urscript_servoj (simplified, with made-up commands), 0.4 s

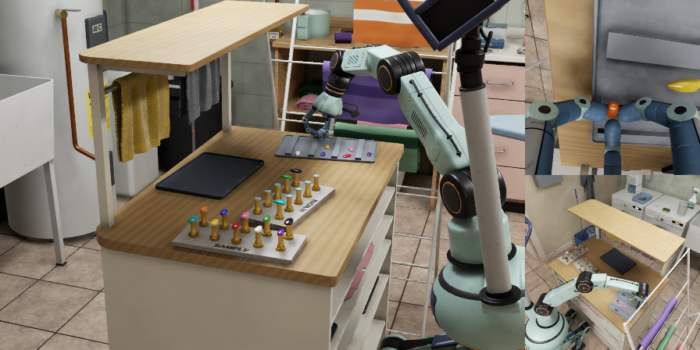R joints 52 39 57 30 70 -135, 477 -461 865, 31 9 -95, 23 96 17, 11, tips 0 -15 132, 12 9 132, -9 5 130. Torso joints 82. Base. Camera -60 1735 1600, 29 -89 -36, -95 -31 0
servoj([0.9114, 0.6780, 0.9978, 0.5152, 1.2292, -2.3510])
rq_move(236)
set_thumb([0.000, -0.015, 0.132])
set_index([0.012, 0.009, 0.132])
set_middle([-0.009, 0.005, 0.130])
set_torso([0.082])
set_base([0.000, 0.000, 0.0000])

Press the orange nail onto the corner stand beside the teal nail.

servoj([0.9140, 0.6734, 0.9811, 0.5124, 1.2491, -2.3424])
rq_move(255)
set_thumb([0.000, -0.013, 0.131])
set_index([0.010, 0.005, 0.130])
set_middle([-0.008, 0.005, 0.130])
